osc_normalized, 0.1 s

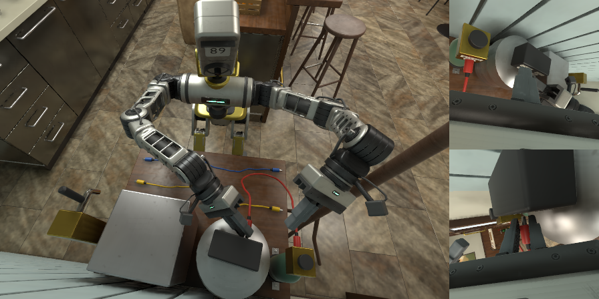R 618 132 291, 53 68 -50, -4 -57 -82, 16. L 608 222 388, 58 -51 -64, -12 -82 56, 0. Base. Camera 711 83 838, -51 -3 -86, -9 100 1

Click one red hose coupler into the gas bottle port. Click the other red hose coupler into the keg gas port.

[0.000, 0.000, 0.000, 0.000, 0.000, 0.000, 1.00, 0.075, -0.107, -0.039, -0.029, -0.023, -0.007, 1.00, 0.000, 0.000, 0.000]
